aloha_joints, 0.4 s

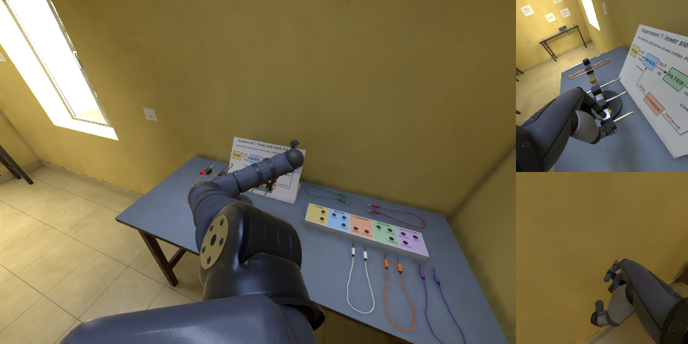R joints -17 13 -4 132 -25 -71 102, 451 -302 203, 68 19 -71, 26 -96 0, 25, tips 16 19 107, 16 74 107, 6 44 74, -10 41 66, -22 39 59. L joints -38 54 49 99 23 -109 129, 199 729 242, 15 27 -95, 87 -49 0, 6, tips 15 -31 124, 16 -60 126, 7 -43 74, -10 -40 66, -21 -39 59. Torso joints 880. Base. Head 82 36. Camera 62 87 767, 11 80 -59, 99 -14 0
[-0.667, 0.936, 0.847, 1.735, 0.393, -1.908, 2.244, 0.06, 0.015, -0.031, 0.124, 0.016, -0.060, 0.126, 0.007, -0.043, 0.074, -0.010, -0.040, 0.066, -0.021, -0.039, 0.059, -0.303, 0.230, -0.061, 2.301, -0.433, -1.235, 1.772, 0.26, 0.016, 0.019, 0.107, 0.016, 0.074, 0.107, 0.006, 0.044, 0.074, -0.010, 0.041, 0.066, -0.022, 0.039, 0.059, 0.880, 0.000, 0.000, 0.000, 1.434, 0.629]

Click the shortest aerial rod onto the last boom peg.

[-0.665, 0.932, 0.841, 1.735, 0.388, -1.902, 2.248, 0.00, 0.015, -0.037, 0.124, 0.017, -0.051, 0.125, 0.007, -0.043, 0.074, -0.010, -0.040, 0.066, -0.021, -0.039, 0.059, -0.303, 0.230, -0.061, 2.301, -0.433, -1.235, 1.772, 0.26, 0.016, 0.019, 0.106, 0.017, 0.075, 0.107, 0.007, 0.044, 0.074, -0.010, 0.041, 0.066, -0.021, 0.039, 0.059, 0.880, 0.000, 0.000, 0.000, 1.433, 0.630]
